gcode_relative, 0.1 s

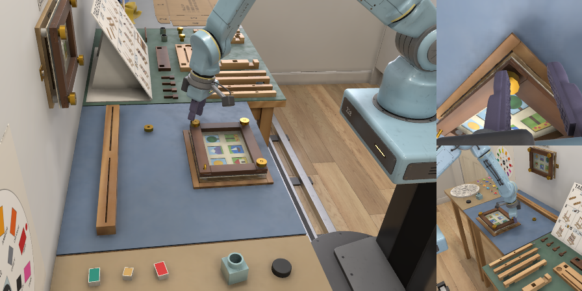R 596 -89 62, 20 4 -98, -55 -82 -14, 34. Base. Camera 718 887 640, -16 -81 -56, -99 16 6

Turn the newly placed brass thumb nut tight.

G91 G1 X-0.3 Y5.1 Z0.0
M100 (base) 0.1 -0.2 0.0
